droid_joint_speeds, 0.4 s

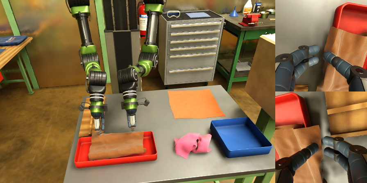R joints -19 22 85 -15 -63 -162, 659 -57 909, 9 -2 -100, -100 -3 -9, 8, tips 0 -13 145, 12 12 147, -12 12 146. L joints -17 18 90 -19 -67 -154, 641 94 910, 9 2 -100, 98 15 9, 8, tips 0 13 145, 12 -11 146, -12 -11 146. Torso joints 658. Base. Camera 1353 162 1560, -84 -4 -54, -3 100 -4

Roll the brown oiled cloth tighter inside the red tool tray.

[-0.03, -0.11, 0.17, -0.01, -0.06, 0.01, 0.80, 0.000, -0.013, 0.000, 0.000, 0.011, -0.001, 0.000, 0.012, 0.000, -0.04, -0.10, 0.14, -0.02, -0.05, 0.02, 0.80, 0.000, 0.013, 0.000, 0.000, -0.012, -0.001, 0.000, -0.011, 0.000, 0.000, 0.000, 0.000, 0.000]
